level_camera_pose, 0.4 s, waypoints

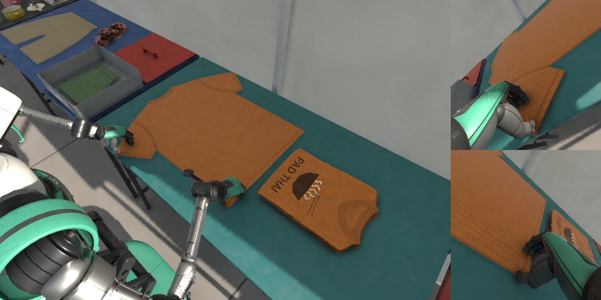R -29 887 506, 1 100 0, 68 -1 74, 41, tips 15 19 124, 21 74 125, 4 74 125, -12 76 122, -28 77 109. L -473 886 759, 0 100 0, -67 0 -74, 41, tips 15 -19 124, 21 -75 125, 4 -75 125, -12 -76 122, -27 -78 109. Base. Camera 902, -4 77 63, 100 5 0
R493722377501600500568499574041t500500500i500500500m500500500r500500500l500500500 L382722440500600500433500426041t500500500i500500500m500500500r500500500l500500500 B500500500

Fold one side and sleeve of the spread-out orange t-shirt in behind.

R493722377501600499568500574042i500501501m500501501l500501500 L382721440500600500433500426042i500501500
